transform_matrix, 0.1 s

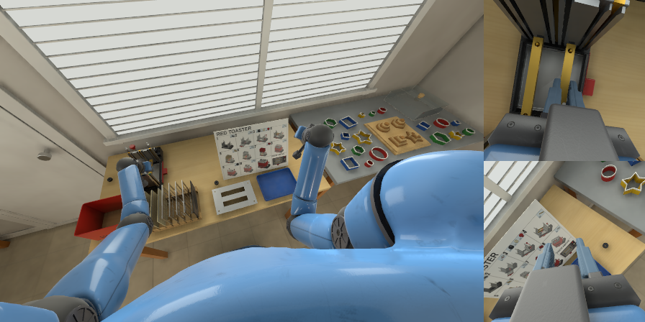R 510 -422 331, 62 -29 -73, -59 -78 -19, 40. L 703 357 84, 47 0 -88, 0 -100 0, 15. Base. Camera 99 -20 874, 54 -15 -83, -27 -96 0
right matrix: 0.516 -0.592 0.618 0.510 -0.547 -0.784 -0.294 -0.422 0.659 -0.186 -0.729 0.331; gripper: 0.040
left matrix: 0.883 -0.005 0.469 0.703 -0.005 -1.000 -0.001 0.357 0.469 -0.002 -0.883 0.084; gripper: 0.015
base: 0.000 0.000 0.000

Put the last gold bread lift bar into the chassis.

left matrix: 0.883 -0.004 0.469 0.702 -0.005 -1.000 0.000 0.357 0.469 -0.002 -0.883 0.083; gripper: 0.030
base: 0.000 0.000 0.001
